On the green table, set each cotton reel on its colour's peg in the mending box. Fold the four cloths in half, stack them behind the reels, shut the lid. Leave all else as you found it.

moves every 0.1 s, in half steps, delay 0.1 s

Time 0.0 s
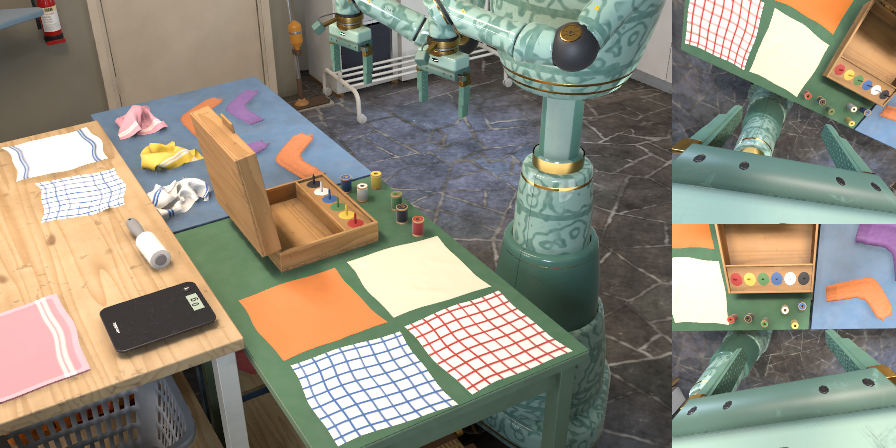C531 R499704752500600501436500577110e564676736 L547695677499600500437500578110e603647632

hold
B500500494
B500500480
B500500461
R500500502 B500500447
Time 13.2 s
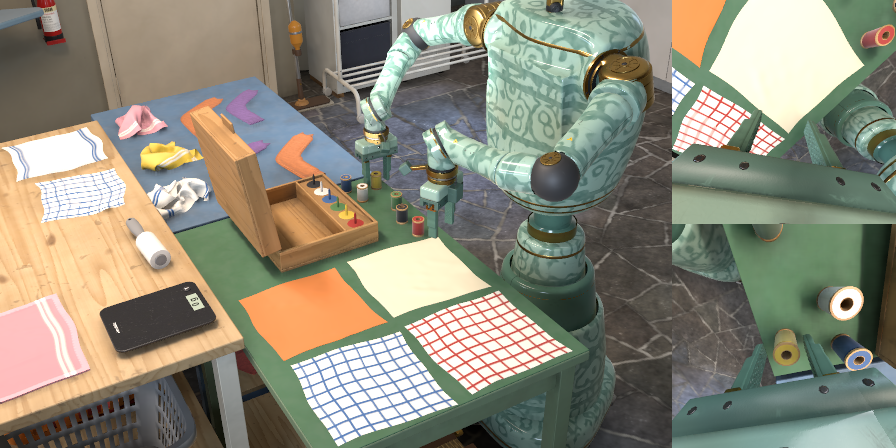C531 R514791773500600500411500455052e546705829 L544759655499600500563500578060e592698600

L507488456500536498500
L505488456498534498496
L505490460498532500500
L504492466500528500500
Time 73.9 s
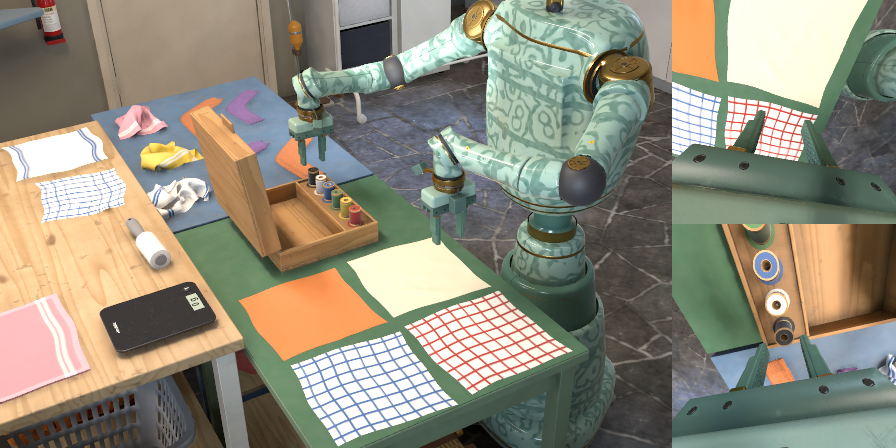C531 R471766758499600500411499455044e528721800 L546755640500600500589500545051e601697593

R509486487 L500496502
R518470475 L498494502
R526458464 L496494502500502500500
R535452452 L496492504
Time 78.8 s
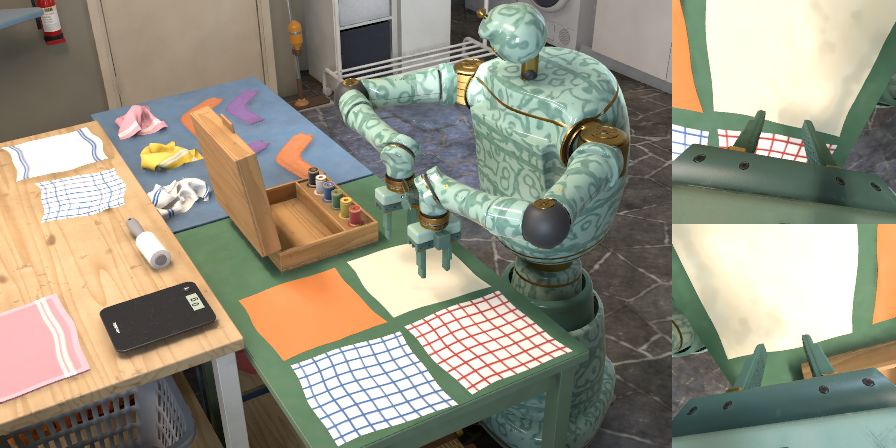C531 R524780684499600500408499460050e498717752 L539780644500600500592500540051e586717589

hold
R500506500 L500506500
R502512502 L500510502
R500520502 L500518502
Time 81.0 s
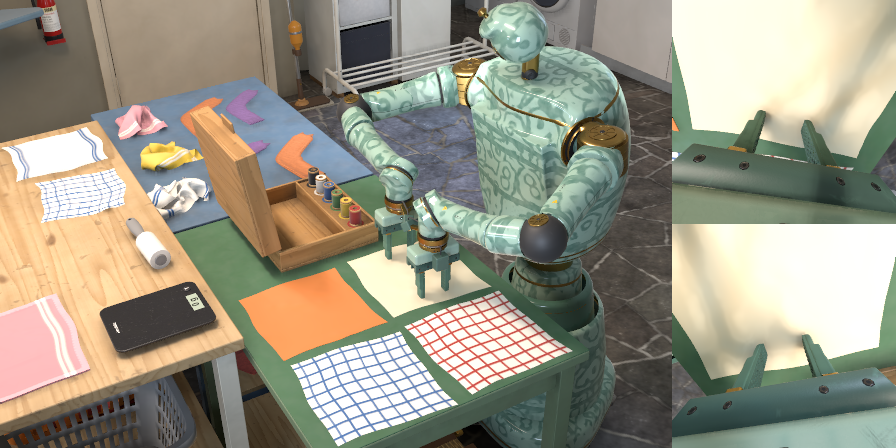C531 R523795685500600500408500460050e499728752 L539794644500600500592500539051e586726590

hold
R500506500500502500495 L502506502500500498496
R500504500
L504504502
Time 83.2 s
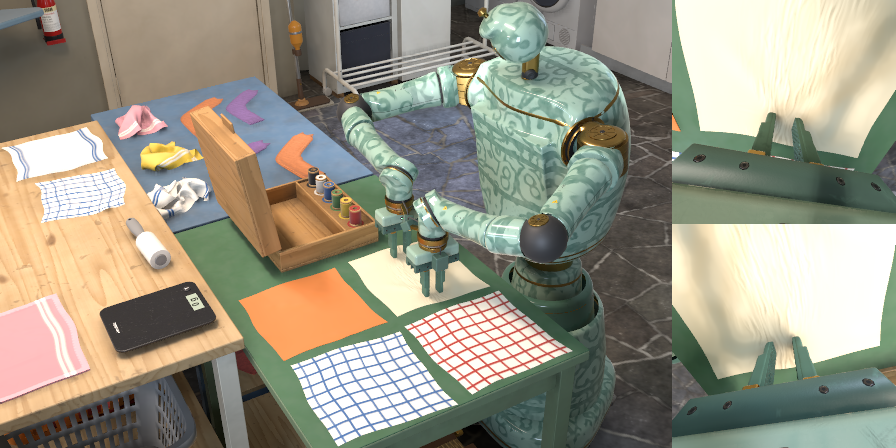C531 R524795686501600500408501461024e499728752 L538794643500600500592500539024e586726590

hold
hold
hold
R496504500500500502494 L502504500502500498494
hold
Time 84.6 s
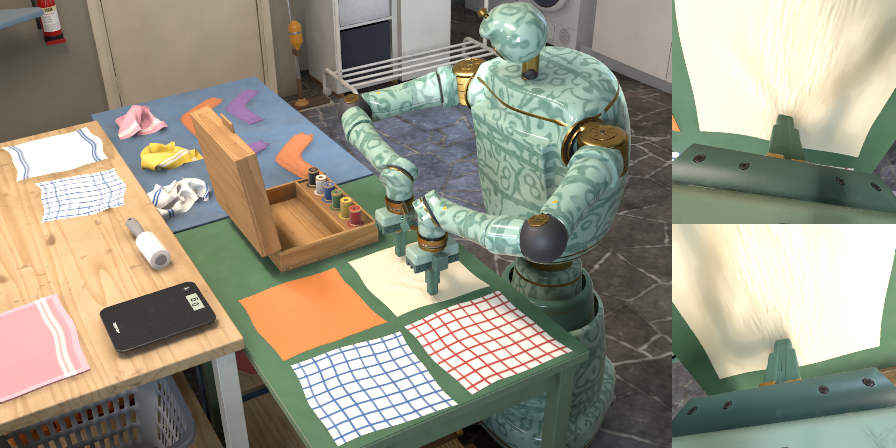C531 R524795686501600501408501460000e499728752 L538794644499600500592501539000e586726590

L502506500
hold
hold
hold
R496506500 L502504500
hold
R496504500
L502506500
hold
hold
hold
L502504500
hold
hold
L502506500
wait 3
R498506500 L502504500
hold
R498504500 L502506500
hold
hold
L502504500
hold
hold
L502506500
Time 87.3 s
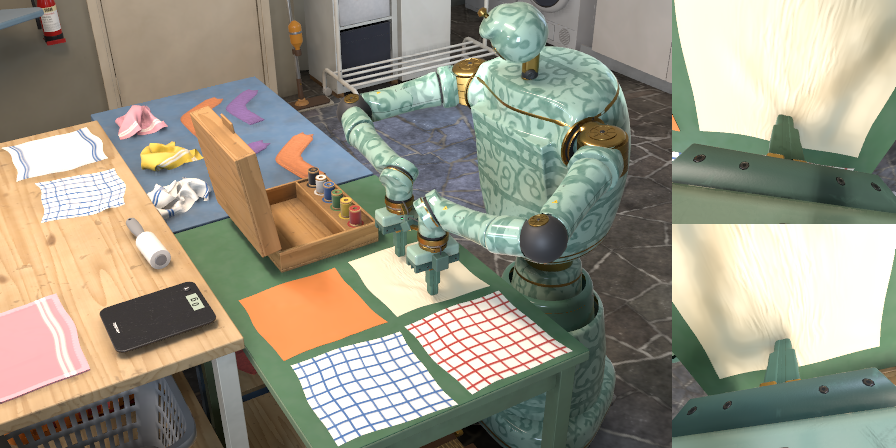C531 R524795686501600500408501460000e499728752 L538794644500600500592500539000e586726590

hold
hold
L502504500
R498506500
hold
R498504500 L502506500
hold
hold
hold
L502504500
hold
hold
L502506500
hold
hold
L502504500
R498506500
hold
R498504500 L502506500
hold
hold
hold
L502504500
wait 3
L502502500
R498500500 L502500500
R498494500 L502494500
R498488500 L502488500
R500482500 L502482502
R502482500 L502480502
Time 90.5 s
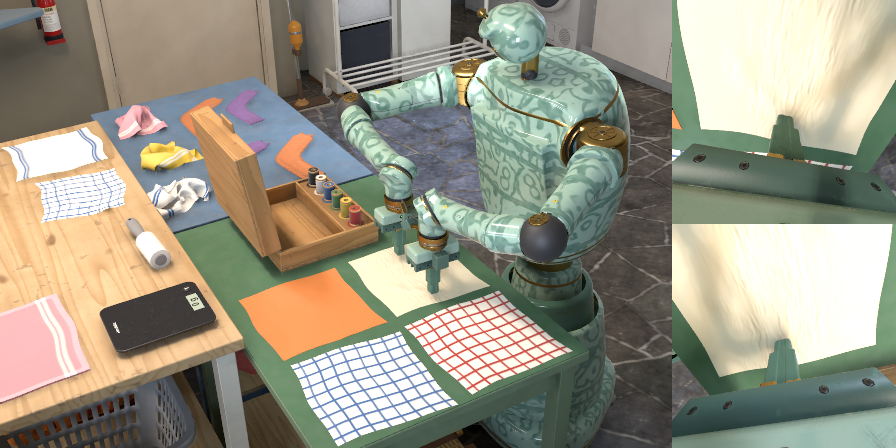C531 R523794685501600500408501460000e499727752 L539793643500600500592500539000e586725590

R502482500 L500482500
R500484500 L500484500
R500488500 L500488500
L500492500
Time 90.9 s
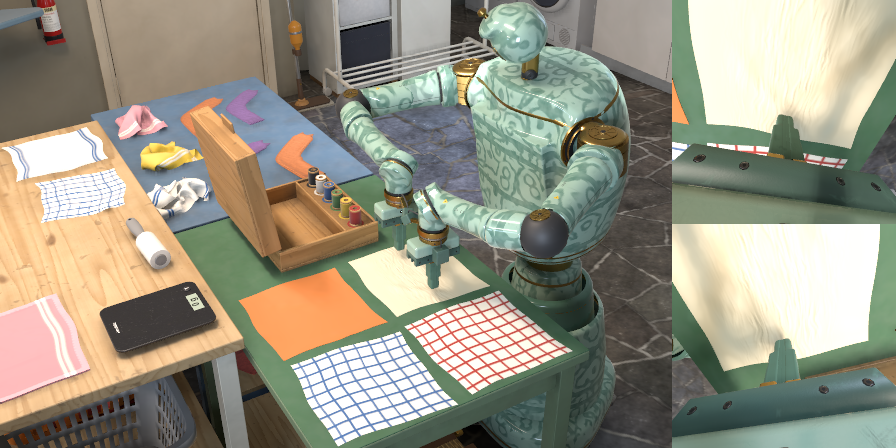C531 R523790685501600500408501460000e498724752 L539789644500600500592500539000e586723590

R502496500
hold
hold
hold
R500504500500500500540 L502504502500500500540
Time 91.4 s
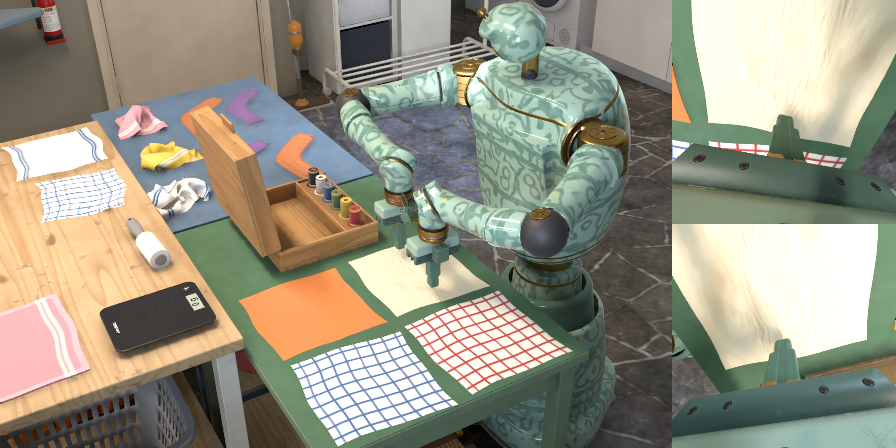C531 R523790685501600500408501460000e498724752 L539788643500600500592500539000e586722590

R498508500500502502540 L502508502500500500540
R498510500500502502540 L502510500500500498540
R498510500500500500540 L500508500500500500540
R498510500500500500540 L502508500500500500540
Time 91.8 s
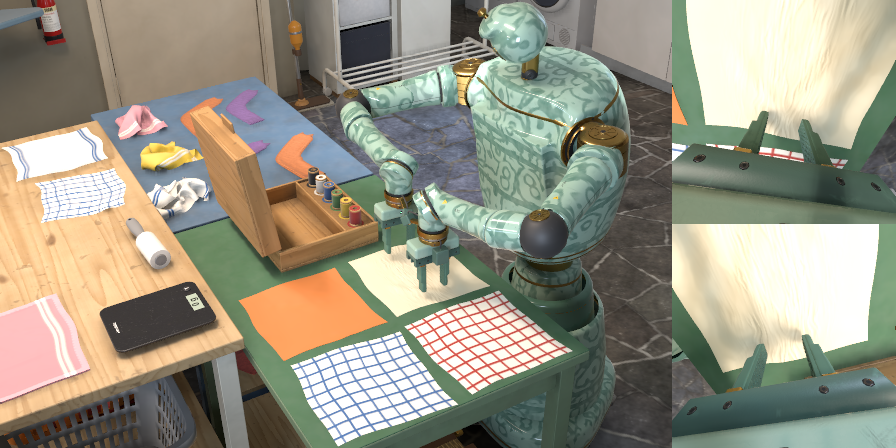C531 R523792685500600500408500461078e498725752 L539790644500600500592500539073e586724590

R498508500500500500522 L502510500500500500527
R500508500 L502510500
R498508500 L502510502
R498508500498500502500 L502508502
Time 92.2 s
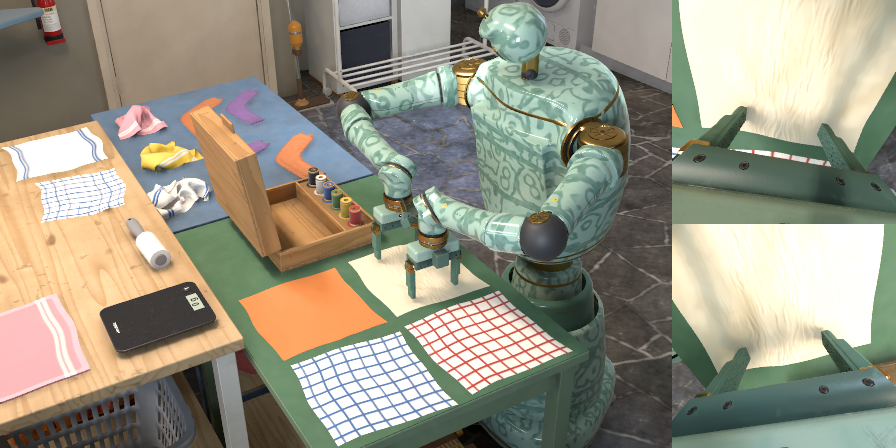C531 R523793685500600500408500461100e499726752 L539792644501600500592499539100e586725590

R498508500 L502508500
R500506500
L502502500
hold
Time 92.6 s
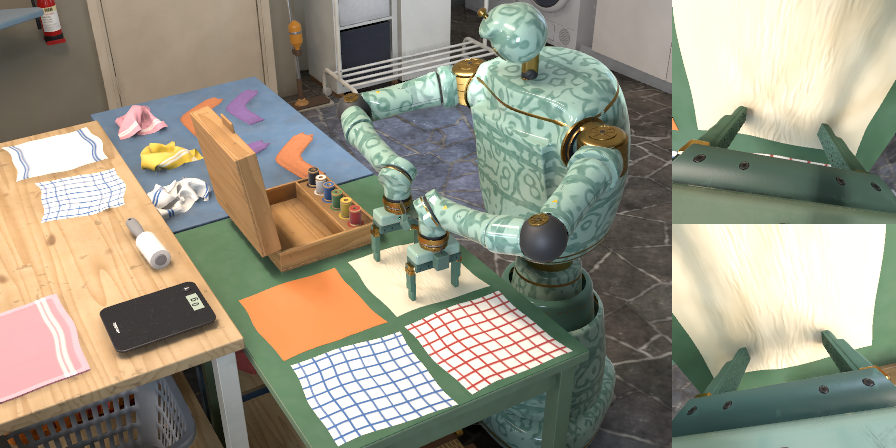C531 R522795685499600500408499461100e499727753 L539794644500600500592500539100e586726590

hold
hold
hold
R502502500 L500502500
R502504500 L500504500
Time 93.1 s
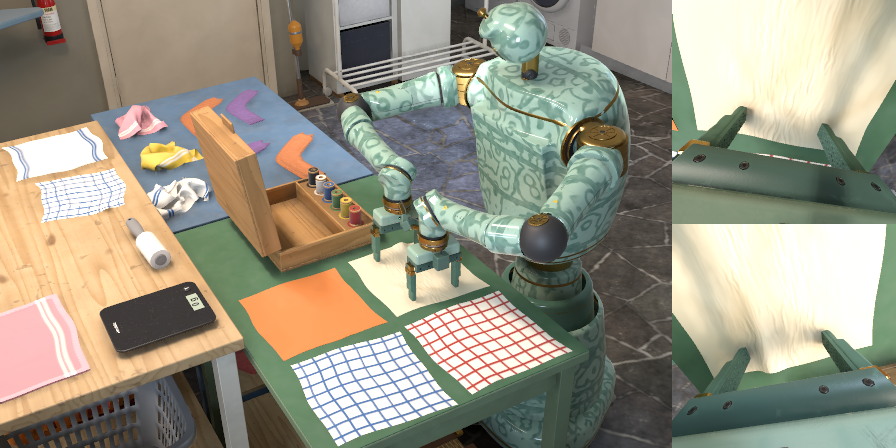C531 R522795685499600500408499461100e499727753 L539794644501600500592499539100e586726590

R502506500 L500506500
R502506500500500500490 L502506500500500498490
hold
L502506502502500498500
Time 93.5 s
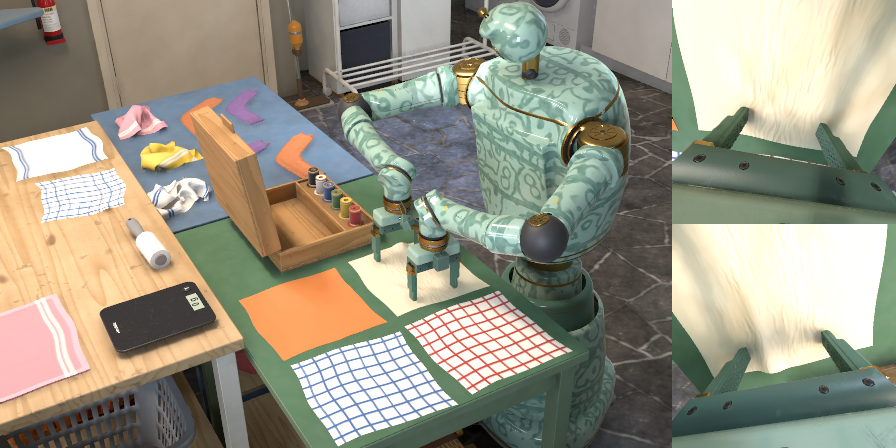C531 R523795685500600500408500461090e499727752 L539794644500600500592500539090e586726590

hold
R496504498500500502490 L504506502502500498490
hold
R496504500498502504489 L504506500500500496490
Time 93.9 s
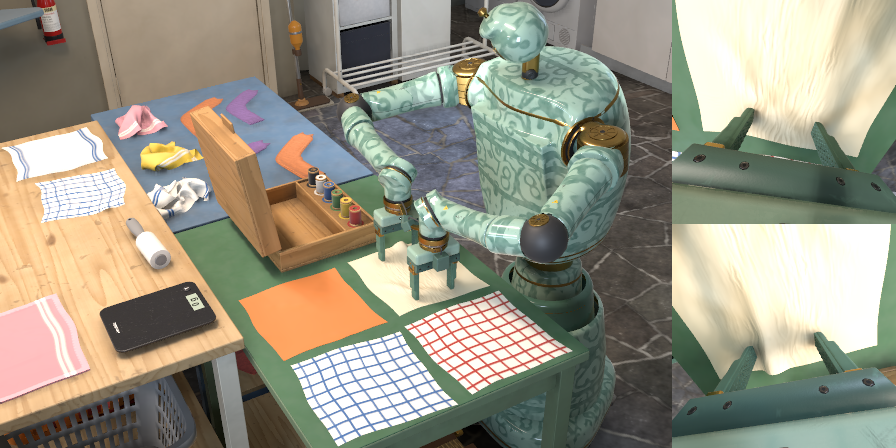C531 R523795685501600501408501461081e499728752 L539794644499600500592501539080e586726590

R496504500
L504506500502500498497
L504506500502500498500
R496506500500500502490 L504506502502500496490
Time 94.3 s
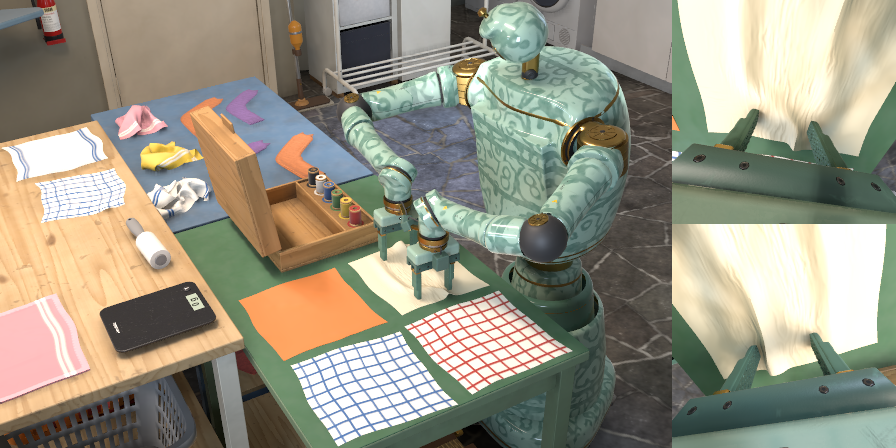C531 R523795685500600500408501461070e499727752 L539794644499600500592501539069e586726590

L504506502500500496500
R494504500498500504489 L504506502500500498490
R494504498498500504500
hold
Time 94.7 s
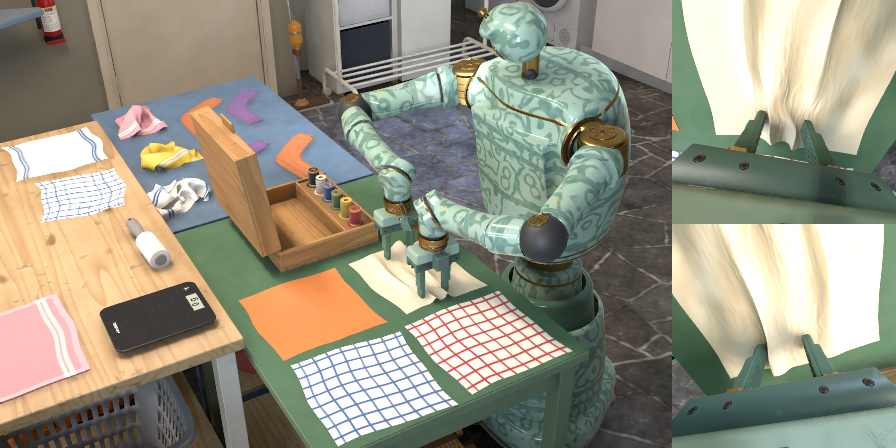C531 R523795685501600500408501461050e499728752 L539794644499600499592501539050e586726590

R496504500
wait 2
R496504500498500502510 L504506500502500498510
R498506500 L502506500
R500506500500500502515 L498508498500500498512
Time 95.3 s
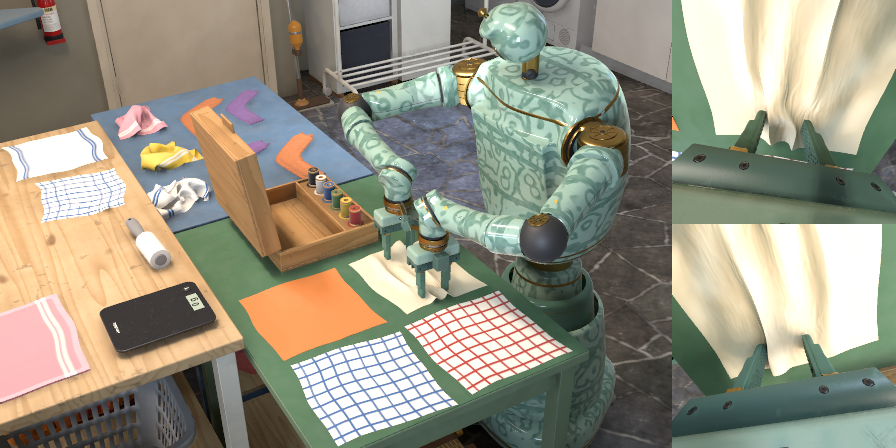C531 R523795685500600500408500461055e499728752 L539794644500600500592500539058e586726590

R504506502 L496506496
R506506502500500500510 L494506496500500498511
R506506504
R506508504500500500511 L496506496500500498511
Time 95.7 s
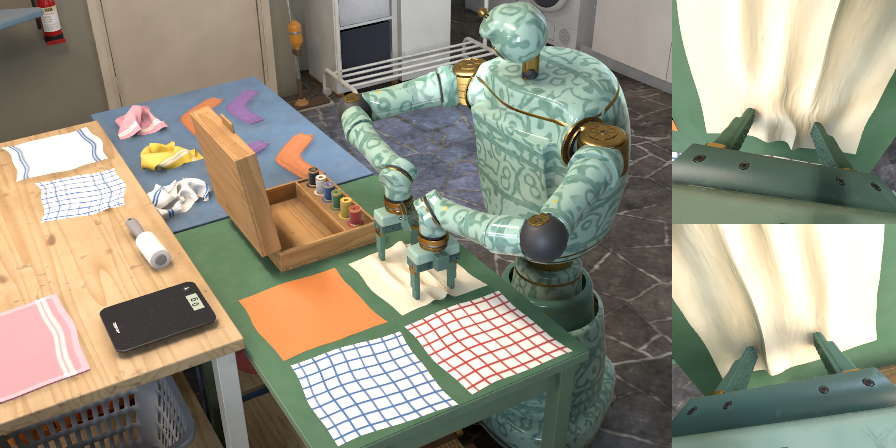C531 R523795685500600500408500461079e499727752 L539794644500600500592500539079e586726590

R506508504 L496506496
R506506504500500502511 L494506496500500498511
R508506504
L496504496
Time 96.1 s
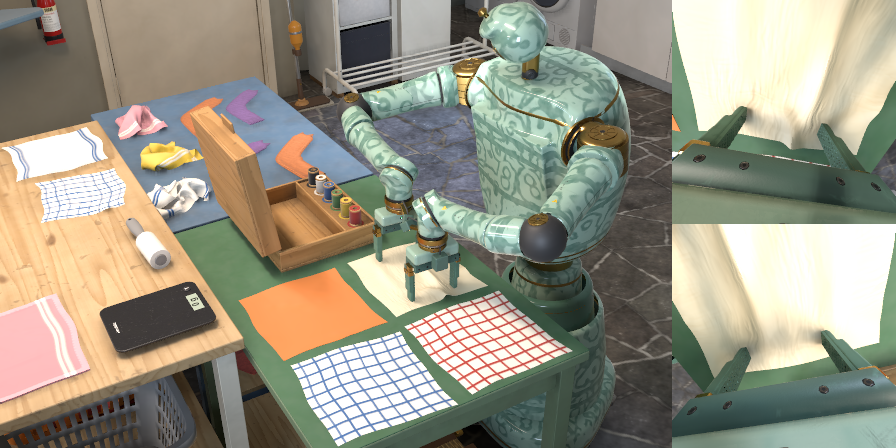C531 R523795686500600500408500461099e499727752 L538794643500600500592500539100e585726590

R506508502 L496504498
R506508502 L496506498
hold
hold
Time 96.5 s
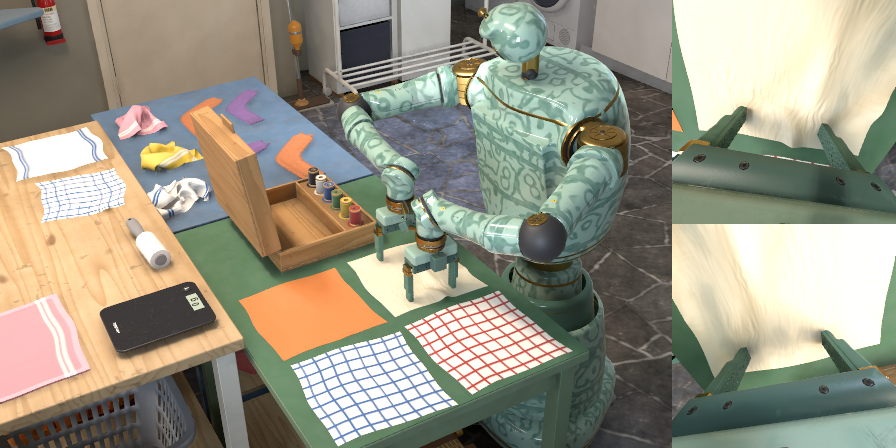C531 R524795686499600500408500461099e499727752 L537794643500600500592500539100e585726590

hold
R504500502 L498498498
R504492502500500500477 L498490498502500498476
R498488500498502502500 L500486500500502502500
R494488498 L502488502498502506500
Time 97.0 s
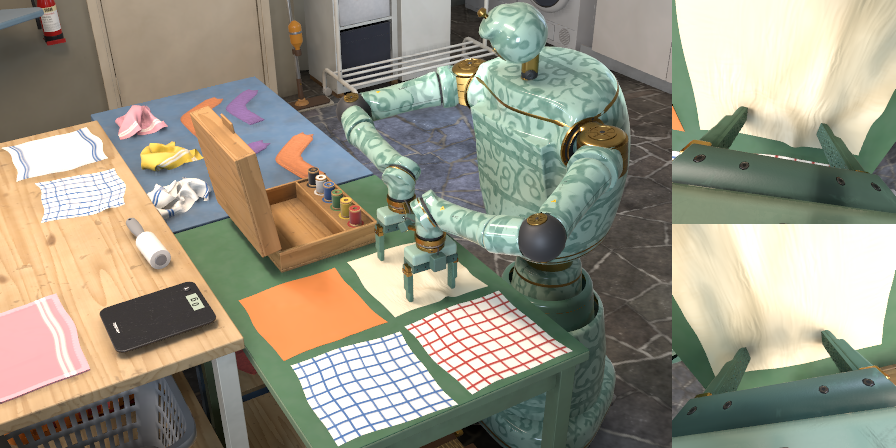C531 R524795686500600500408500461100e499727752 L537793643501600500592499539083e585726590

R494496498 L502496502
R496502500500502500500 L502502502
R500508500 L502508500
R502510500 L502510500
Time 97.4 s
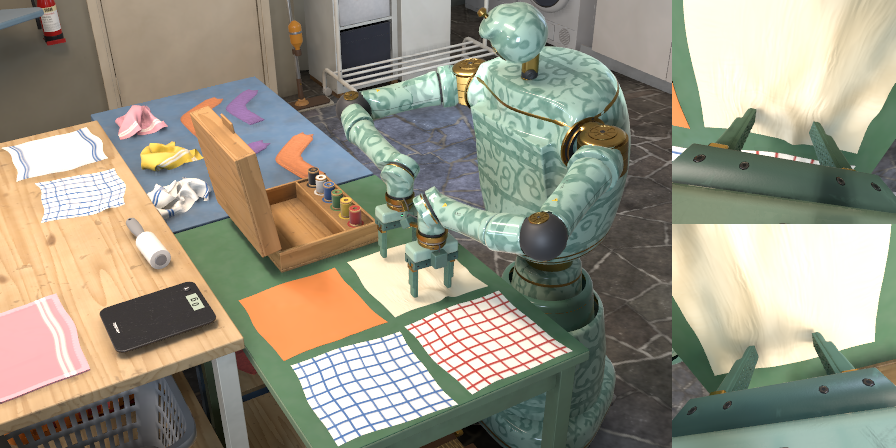C531 R523794686499600500407499462076e499726753 L537792643498600499592502538076e586725590

hold
hold
hold
R500502502 L500502502
R500504502 L500504500
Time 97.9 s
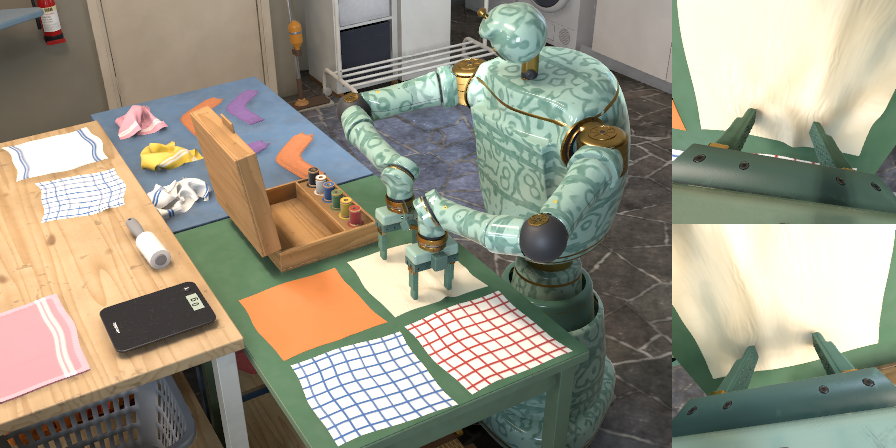C531 R524795686499600500407499462076e499727752 L537794643498600499592502538076e586726590

R500506500 L500506500
L502506500
R498506500500500500492 L500508500500500500492
R494506500 L496506498
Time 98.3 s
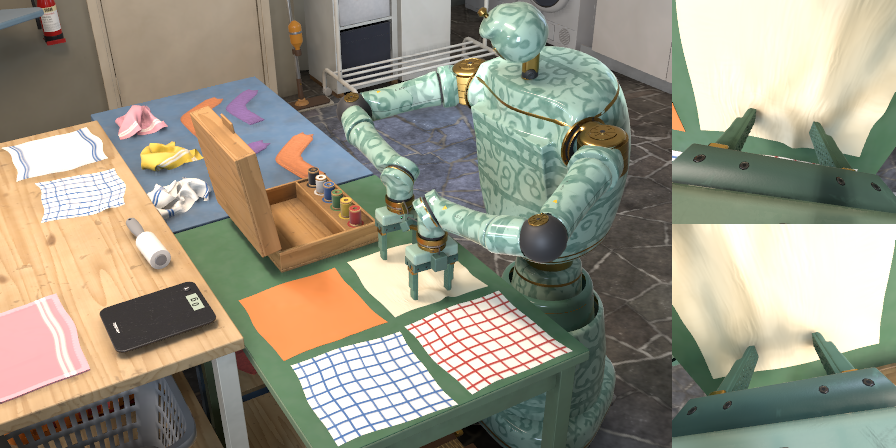C531 R524795686500600500407500462074e499727752 L537794643499600499592502538073e586726590

R488506497498500502491 L488506495500500502490
R486506495 L486506493500500502490
R484506495500500504492 L486504493498500504490
R484506495 L486506493498500504490
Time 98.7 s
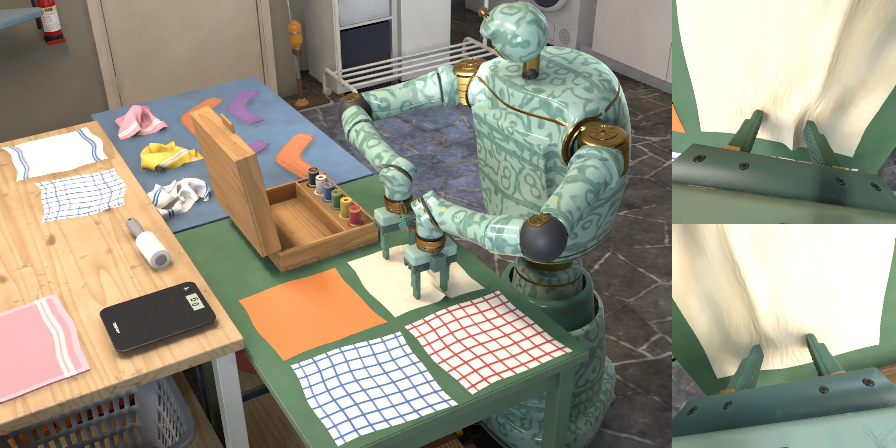C531 R523795685501600500407501462053e499727752 L536794643499600500592501538050e585726591

R484504495498500504491 L486506493500500502492
R484504495 L486506493
R484504495500498502491 L486504495498500502490
R486504495500498502500 L486504495
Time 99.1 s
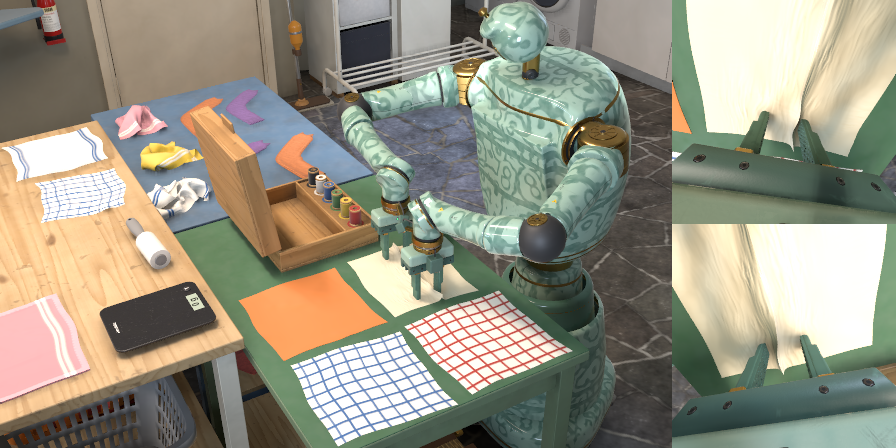C531 R521795685500600499407500463036e499727752 L534794642499600500592501538033e585726591

R486504495500500502492 L488504495500500502493
R486504495 L488504493
R488504495 L490504495
hold
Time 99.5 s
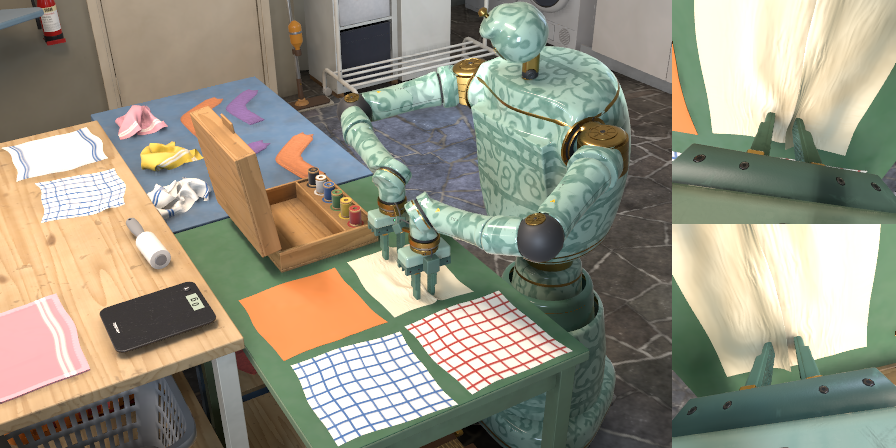C531 R519795684500600500407500462029e499727752 L533794641499600500592501538026e584726591

L494504498
hold
L496504498498500502503
hold
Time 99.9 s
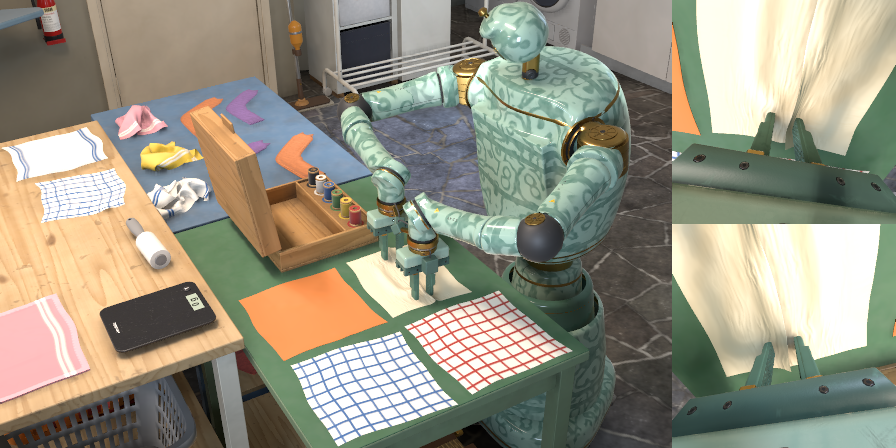C531 R519795684500600500407500462029e499727752 L532794641499600500592501538026e584726591

R494504500
L500506500500500502497
hold
hold
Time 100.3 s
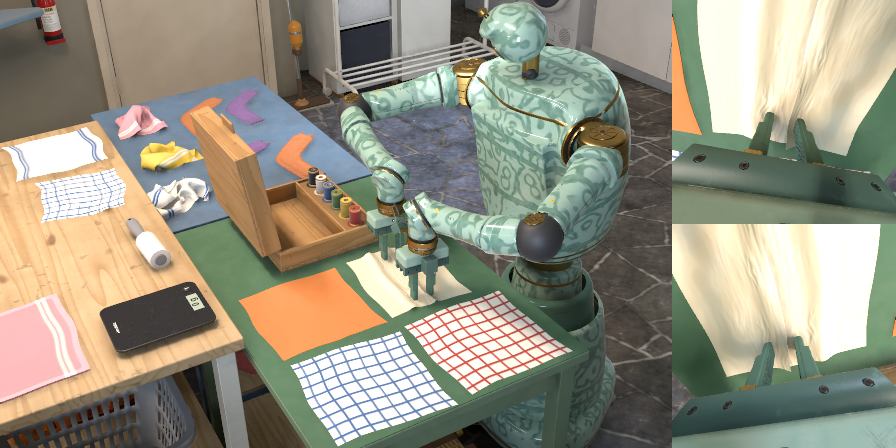C531 R519795684500600500407500462028e499727752 L532794641498600499592502538026e584726591

L498506498500500500500
hold
R496506500500500500500 L500506500500500498500
R496506500500500498500 L500506500502500496500
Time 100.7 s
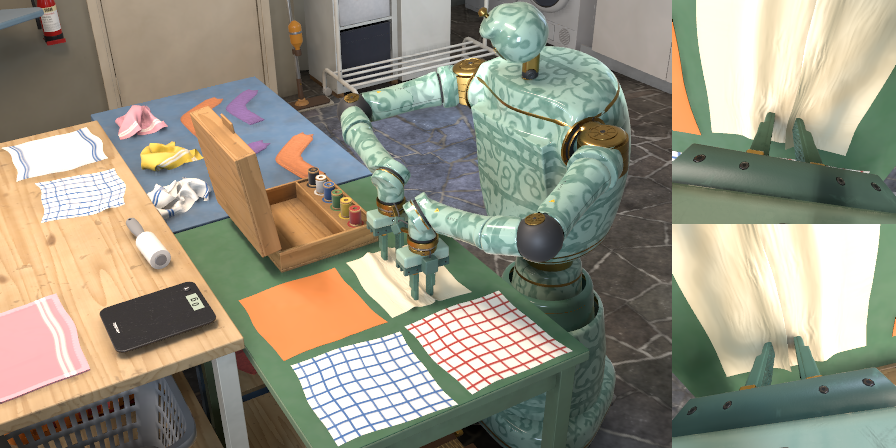C531 R519795684500600500407500462028e499728752 L532794641499600500592501538027e584726592

hold
R496506500500500500490 L500506500500500500492
R496506500500500502490 L498506498
R496506498500500502491 L498508498500500500492
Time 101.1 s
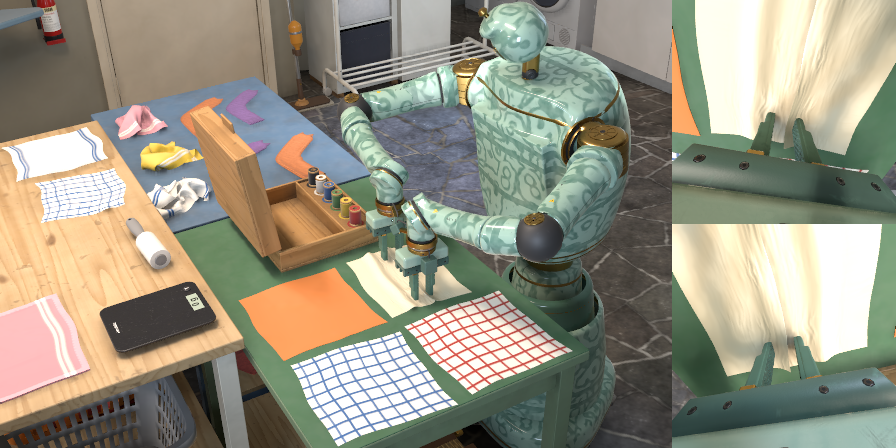C531 R518795683502600500407502462019e499728752 L532794641500600500592500538019e584726592

hold
R494506498500500500496 L498506498500500498495
R492508497 L496506498
L496508498500500500495
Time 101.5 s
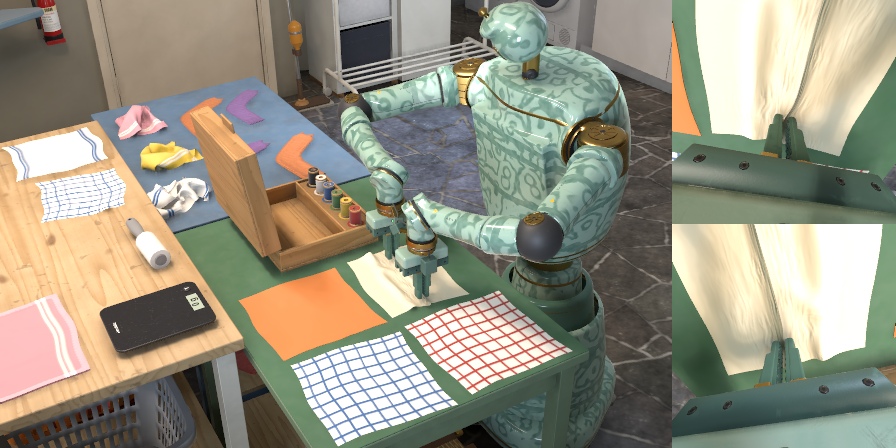C531 R518795683502600501407502462006e499728752 L532794641500600500592500538006e584726592

R494506500498500502495
hold
L498506498
hold
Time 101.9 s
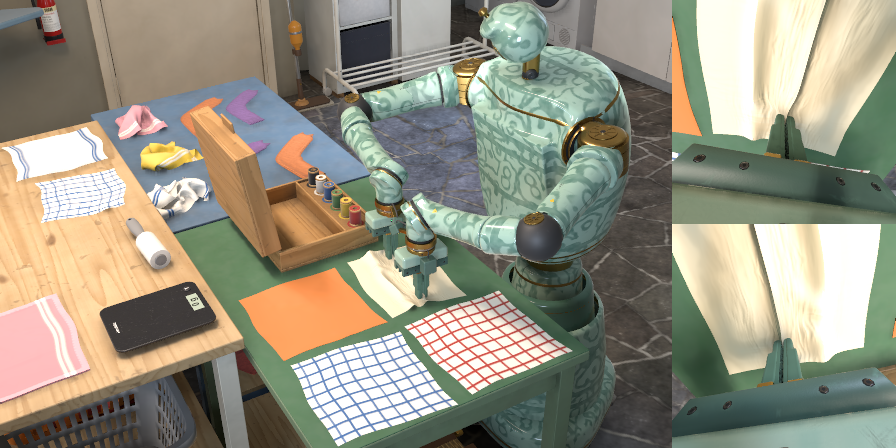C531 R518795683502600500407502462002e499728752 L532794641500600500592500538002e583726592

R494508500
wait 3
R494502500 L498502498
R494496500 L498496498
R496484500 L498484498
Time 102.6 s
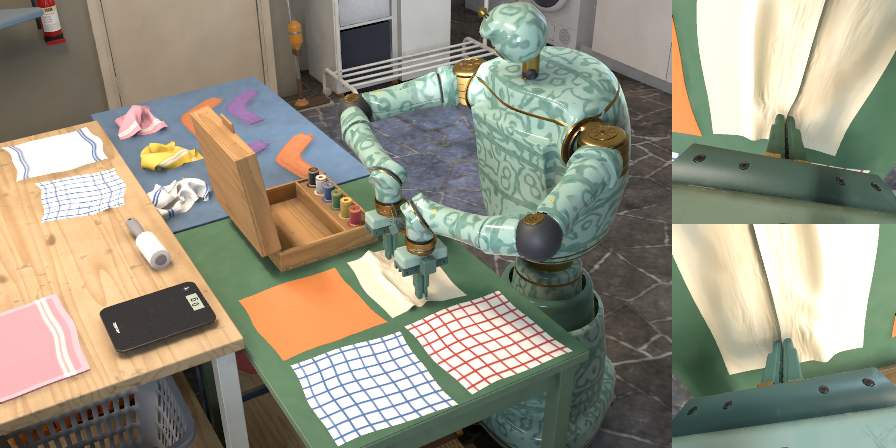C531 R517795683502600500407501462002e499728752 L531794641500600500592500538002e583726592

R500470500 L502470500
R502460500 L502460502
R500456500 L502456502
R498454500502498500500 L502456500
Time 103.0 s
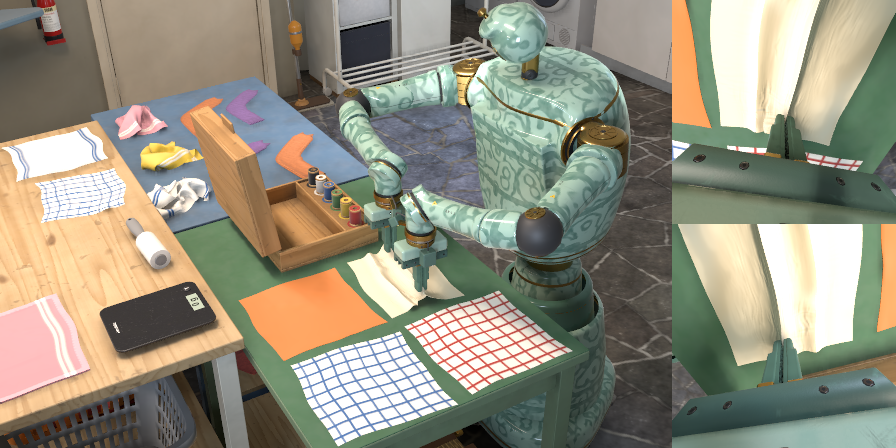C531 R517788683501600500407501462002e498722752 L531786641500600500592500538002e583721591

R498454500502496500500 L504456500500498500500
R498454498500494500500 L504454502500496500500
R498454498500494502500 L504454504500494498500
R496454498500496502500 L504454504500494498500
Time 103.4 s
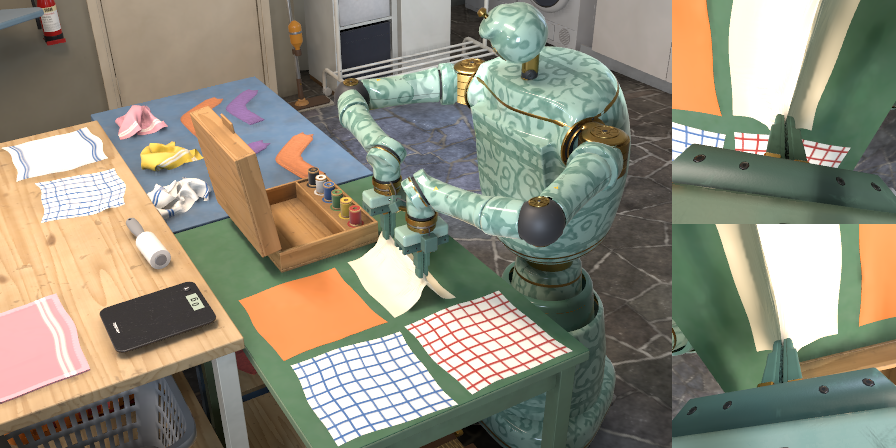C531 R516778683501600500409501459002e498716752 L532777641500600500591500541002e584715591

R494454498500496502500 L502454502500496500500
R490456495500496500500 L500454498500496500500
R488456493500494500500 L496456498500496500500
R486456493 L490458495500496500500
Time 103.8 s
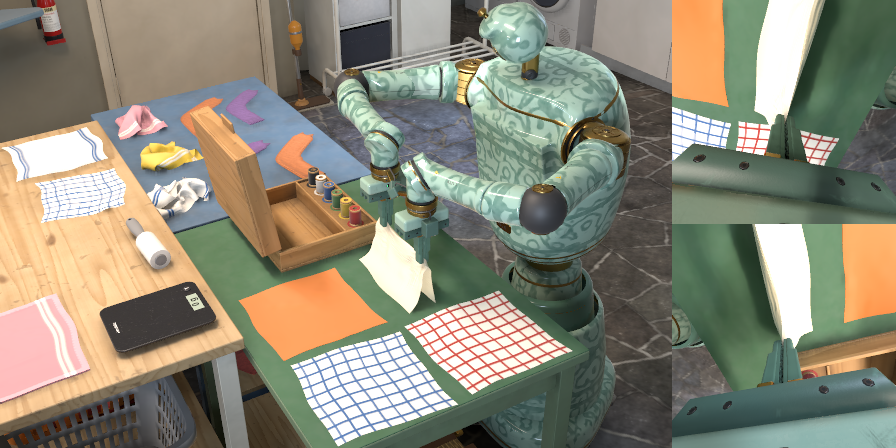C531 R515770682500600500410500457002e498711752 L532769641500600500590500543002e584710591

R484458493502496502500 L486458493
R481462491 L483460491500498500500
R477462489 L479462489
R475464486 L475464488
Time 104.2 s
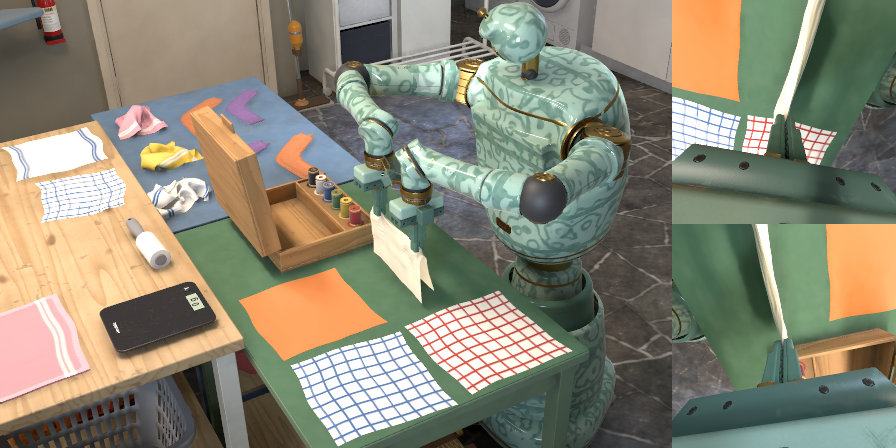C531 R511762680500600501411500454002e499705751 L529760639500600500589500545002e584704592

R473464486 L473466488
R475466486 L473466486
R473466486 L475468486
R473466486 L473468486
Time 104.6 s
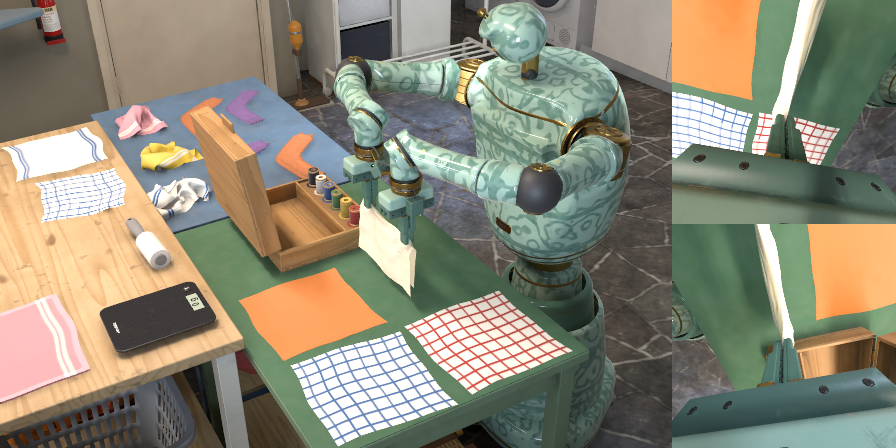C531 R505754677500600501411500454002e500701749 L523753636500600500589500545002e582701594

R475468486 L473468486
R477470489 L477470489
R479472491 L481474489
R484480493 L484480493
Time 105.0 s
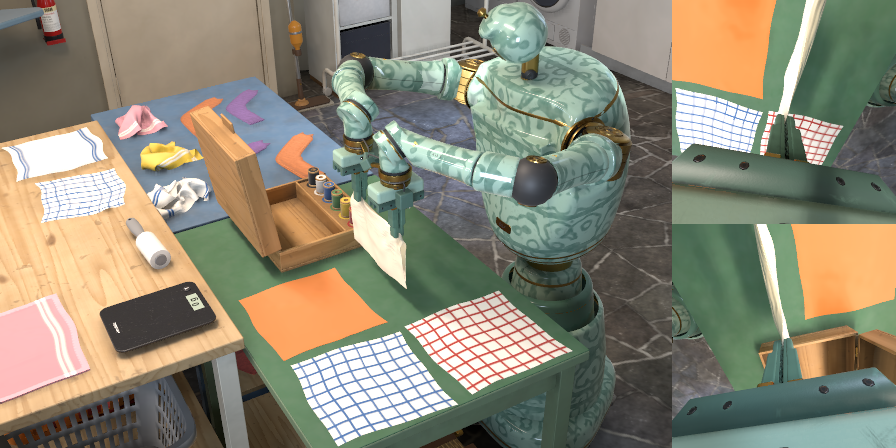C531 R500748674500600501411500454002e501698746 L518747634500600500589500545002e580698596

R492488496 L490488495
R496494498
hold
hold
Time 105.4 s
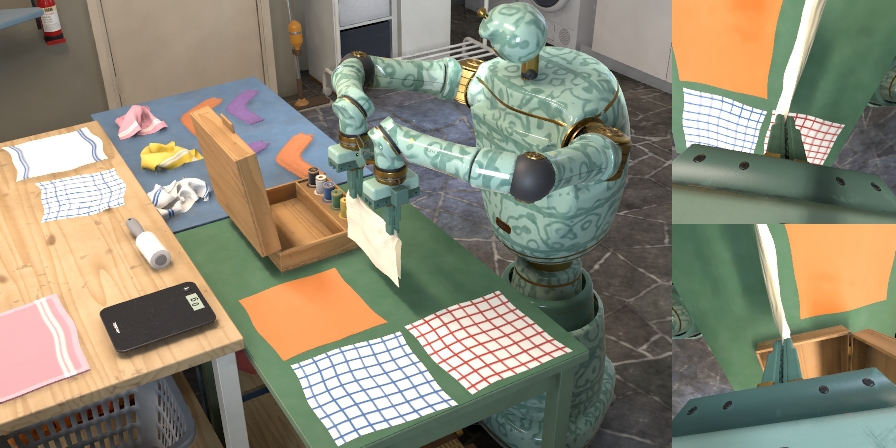C531 R498746673500600500411500454002e501697745 L516745633500600500589500545002e579696597

hold
hold
hold
hold
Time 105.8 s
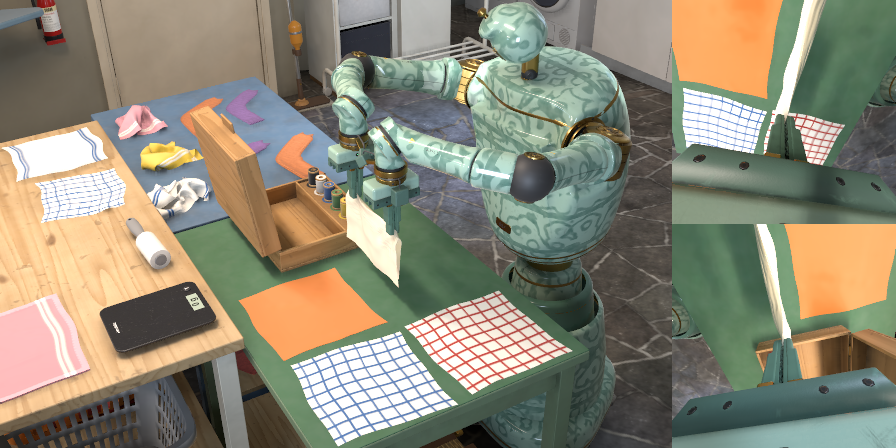C531 R498746673500600500411500454002e501697745 L516745633500600500589500545002e579696597

hold
hold
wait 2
B500495500
B501485500
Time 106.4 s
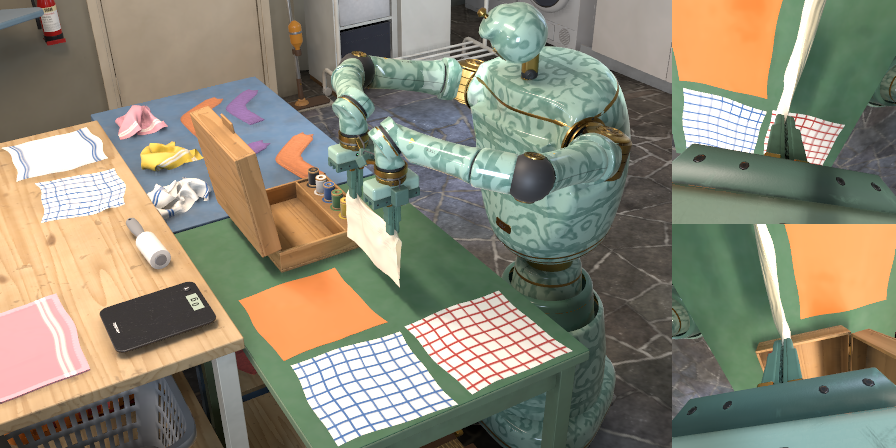C531 R498746673500600500411500454002e501697745 L516745633500600500589500545002e579696597

B502473500
B503462500
B503453500
B504445500
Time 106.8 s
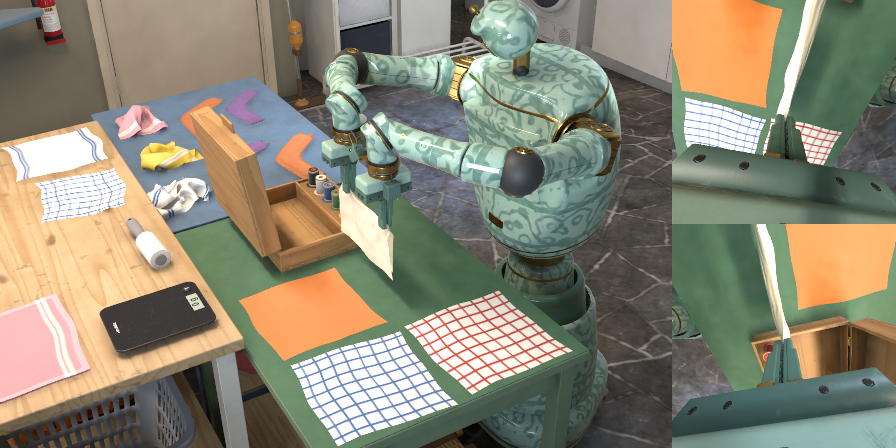C531 R491746684500600501411500454002e494697758 L510745643500600500589500545002e571696611

B504439500
B504434501
B505433501
B505433500
